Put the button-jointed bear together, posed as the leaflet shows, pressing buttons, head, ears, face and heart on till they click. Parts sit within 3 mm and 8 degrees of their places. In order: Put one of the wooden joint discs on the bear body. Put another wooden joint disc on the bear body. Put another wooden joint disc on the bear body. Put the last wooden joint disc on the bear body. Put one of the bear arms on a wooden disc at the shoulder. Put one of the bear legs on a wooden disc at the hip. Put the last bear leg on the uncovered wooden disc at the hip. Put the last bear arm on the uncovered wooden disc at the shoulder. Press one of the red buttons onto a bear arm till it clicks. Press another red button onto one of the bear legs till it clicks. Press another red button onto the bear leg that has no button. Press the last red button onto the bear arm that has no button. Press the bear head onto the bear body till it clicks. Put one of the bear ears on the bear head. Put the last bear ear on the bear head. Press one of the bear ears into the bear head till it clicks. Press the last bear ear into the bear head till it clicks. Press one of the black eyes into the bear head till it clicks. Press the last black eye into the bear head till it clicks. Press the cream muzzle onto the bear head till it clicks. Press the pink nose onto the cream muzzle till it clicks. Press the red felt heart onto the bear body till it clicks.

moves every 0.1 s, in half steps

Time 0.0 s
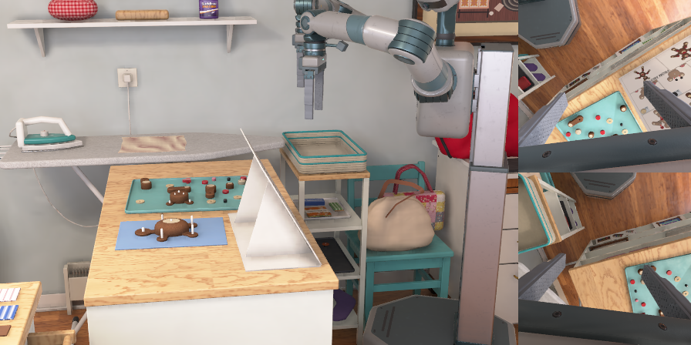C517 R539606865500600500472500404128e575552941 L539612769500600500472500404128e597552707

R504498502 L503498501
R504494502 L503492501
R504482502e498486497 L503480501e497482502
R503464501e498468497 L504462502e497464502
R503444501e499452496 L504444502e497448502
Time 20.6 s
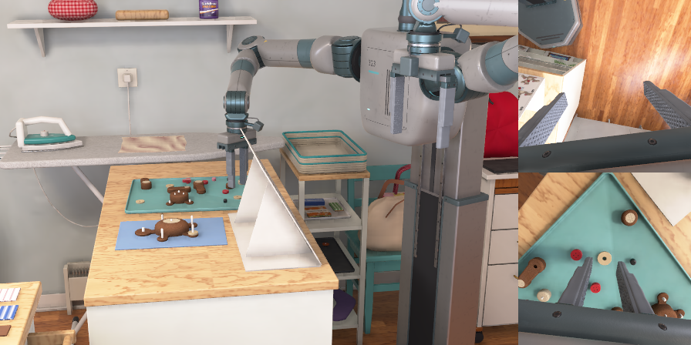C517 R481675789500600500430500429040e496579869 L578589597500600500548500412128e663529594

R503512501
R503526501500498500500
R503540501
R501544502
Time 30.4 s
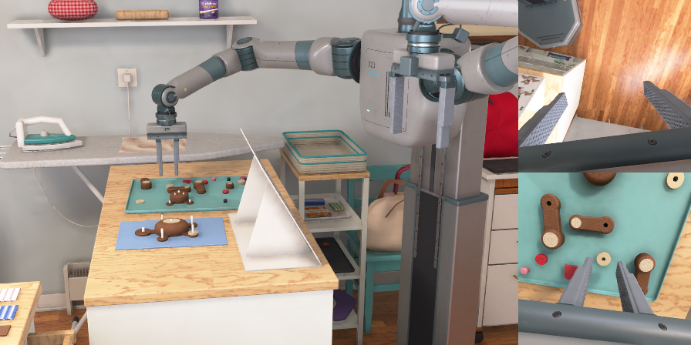C517 R423675821500600500401500488040e491579863 L578589597500600500548500412128e664529594

hold
hold
R502496499
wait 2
R506510501501498502500
R506524501e492500491
R506538501500498500500
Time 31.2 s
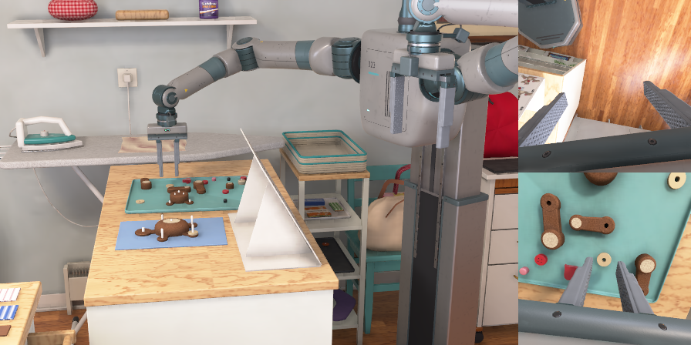C517 R423676821500600500401500487040e491579863 L578589597500600500548500412128e664529594

R503542501
R503540501
R503532501
hold
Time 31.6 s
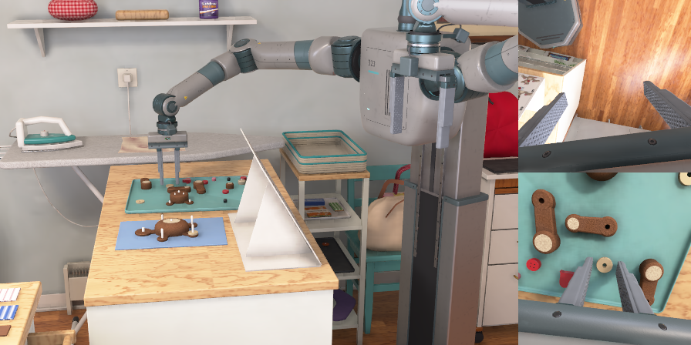C517 R423683821501600500401501486040e489580861 L578589597500600500548500412128e664529594

R503508501
hold
hold
hold
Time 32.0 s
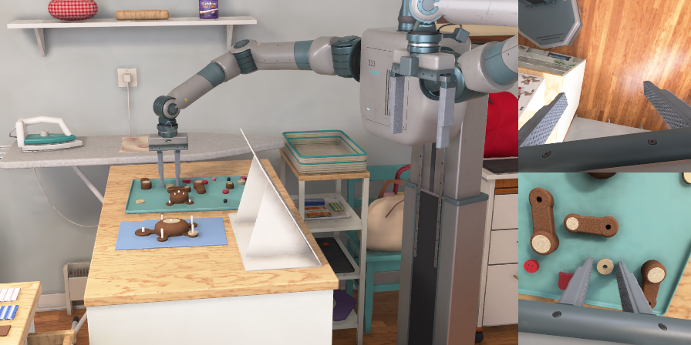C517 R423685821500600500401500486040e489581861 L578589597500600500548500412128e664529594

R500498500500500500460
hold
hold
R503496501
hold
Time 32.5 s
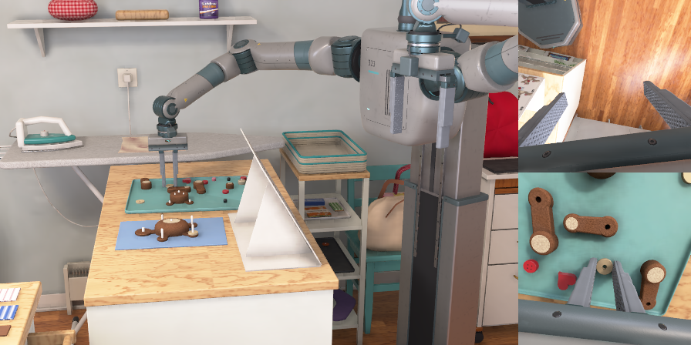C517 R423685821500600500401500486027e489581861 L578589597500600500548500412128e664529594

R503488501
R503478501
R503466501
R502456496
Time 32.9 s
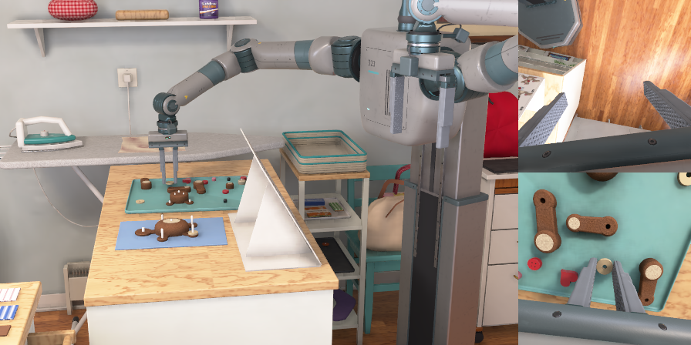C517 R423681821500600500401500486027e489580862 L578589597500600500548500412128e664529594

R503452479
R506452455
R507456421
R509460395
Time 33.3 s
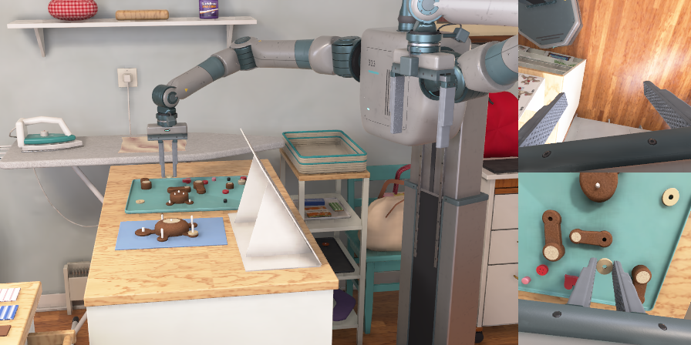C517 R424673812500600500401500486027e489578861 L579589597500600500548500412128e664529594

R511468377
R511472370e451494439
R513478368e450494433
R513482368e447492425
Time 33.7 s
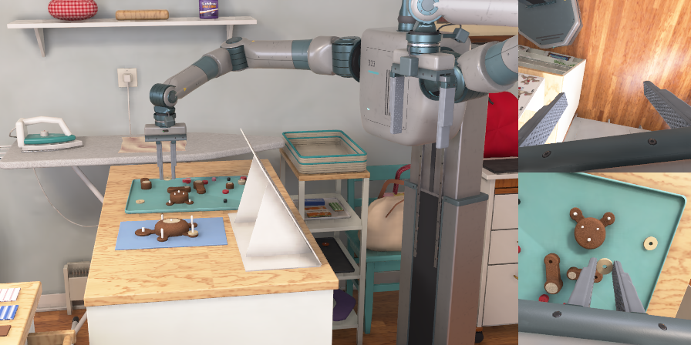C517 R425669790500600500401500487027e481577852 L578589597500600500548500412128e664529594

R513484368e450498418
R513486366500502500500
R513488366
R513494366498502501500
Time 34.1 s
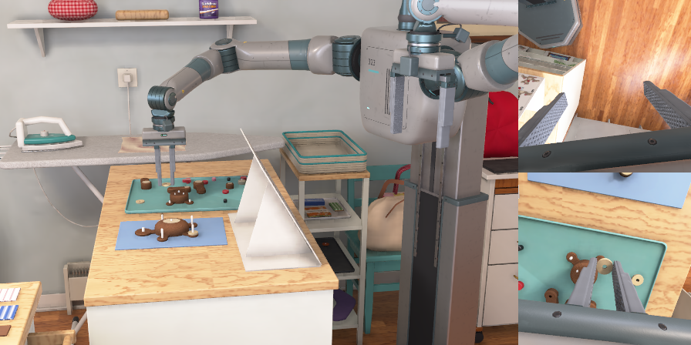C517 R427667768501600500401501487027e473577838 L578589597500600500548500412128e664529594

R512492367
R512492367
R513494368e462504386
R512498367e467500387
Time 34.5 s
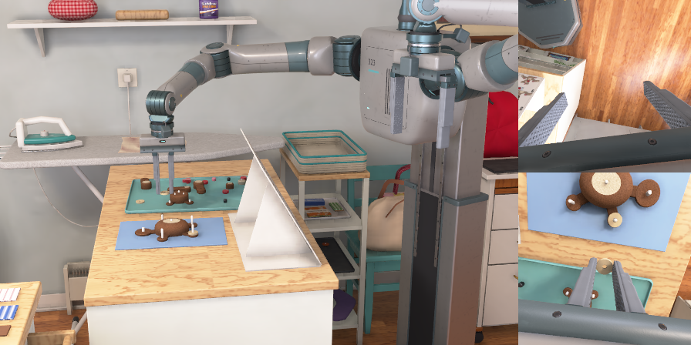C517 R429667745500600500401500488027e466578821 L579589597500600500548500412128e664529594

R512498367
R512502367
R510502368498502501500
R511508370
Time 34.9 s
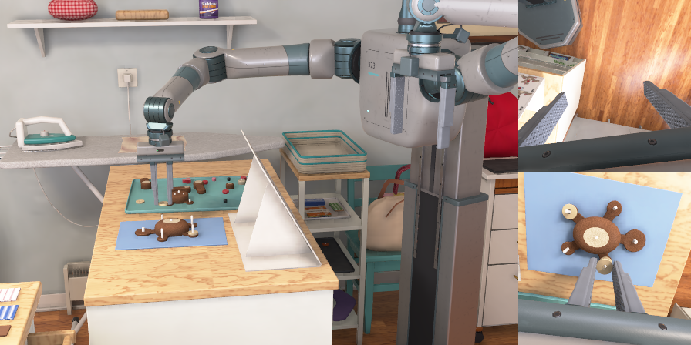C517 R431667722500600500401500488027e462579802 L579589597500600500548500412128e664530594

R513514376
R512520386
R508524412
R505526443
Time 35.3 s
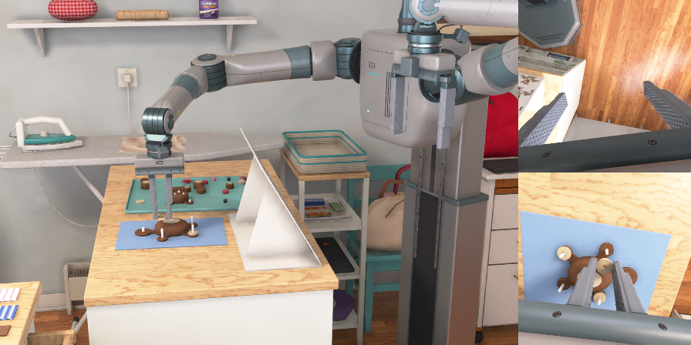C517 R432671703500600500401500488027e462583783 L579590597500600500548500412128e664530594

R503518472
hold
hold
R501498502500500500500
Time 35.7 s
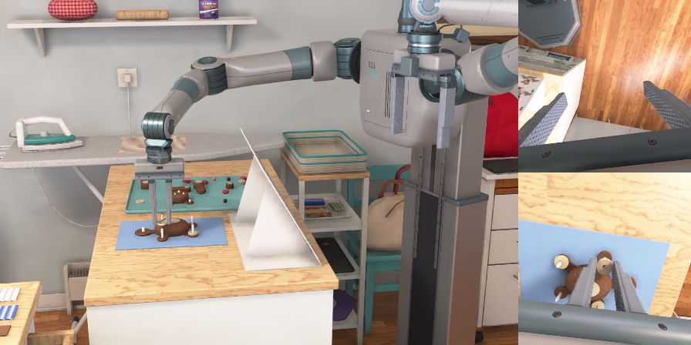C517 R432673701500600499401500488027e462584779 L579589597500600500548500412128e664530594

hold
hold
R499508503
R501518504
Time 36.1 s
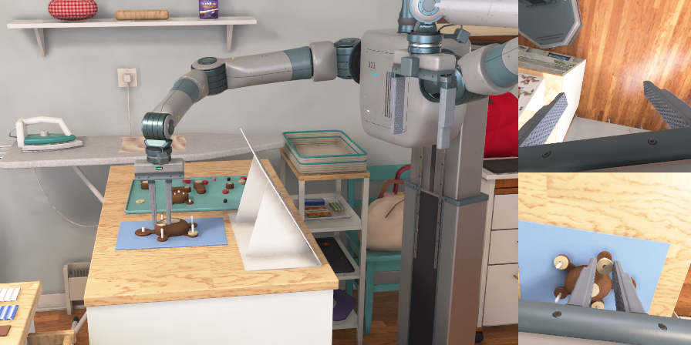C517 R432674701500600500401500488027e462584778 L579590597500600500548500412128e664530594

R501522504
R501520504
R501522502
R501530502
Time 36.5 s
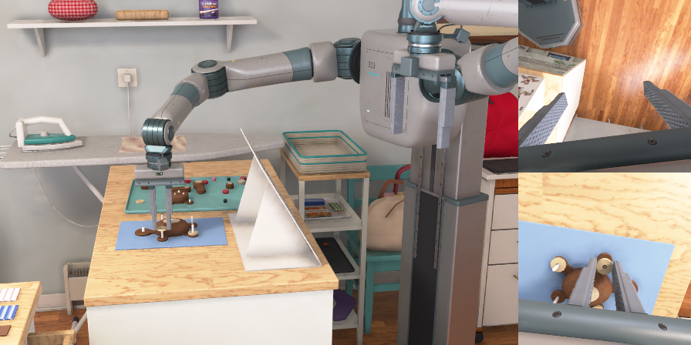C517 R432678701500600500401500488027e463587778 L579589597500600500548500412128e664530594

R501532502
R501530504
R501518504
hold
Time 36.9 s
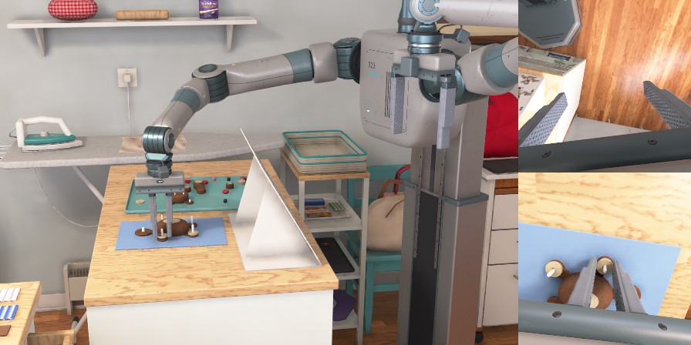C517 R432682701500600500401500488027e463590777 L579590597500600500548500412128e664530594

R501502502
hold
hold
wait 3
R499498506
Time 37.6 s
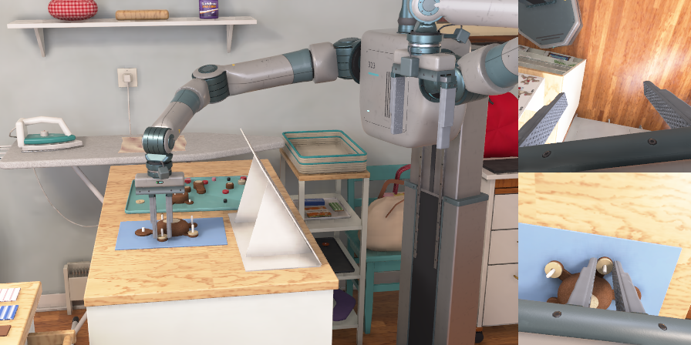C517 R432683701500600500401500488027e463590777 L579590597500600500548500412128e664530594

hold
hold
hold
R502498503500500500513
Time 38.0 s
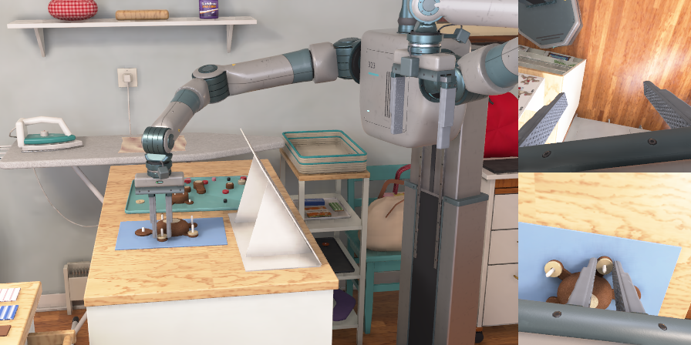C517 R432683701500600500401500488027e463590777 L579590597500600500548500412128e664530594

hold
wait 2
R499496503
R499486503
R501472502
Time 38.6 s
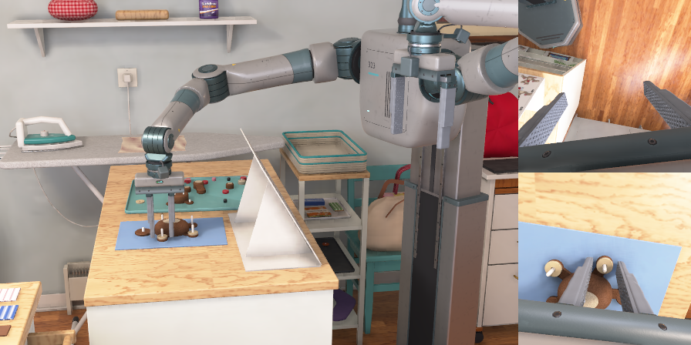C517 R432682701500600500401500488040e463590777 L579590597500600500548500412128e664530594

R501456502
R500446507
R495442525500502500500
R486444548
